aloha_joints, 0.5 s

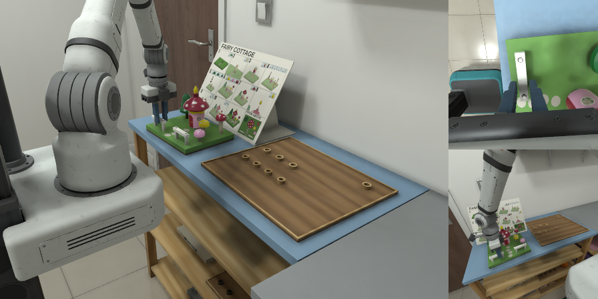R joints -49 43 103 0 34 -43, 413 409 864, 0 0 -100, 100 5 0, 20. Torso joints 537. Base. Camera -125 -709 1342, 53 73 -44, 81 -58 1
[-0.859, 0.753, 1.795, 0.001, 0.590, -0.759, 0.18, 0.537, 0.000, 0.000, 0.000]

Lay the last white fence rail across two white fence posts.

[-0.859, 0.723, 1.796, 0.001, 0.618, -0.758, 0.54, 0.537, 0.000, 0.000, 0.000]
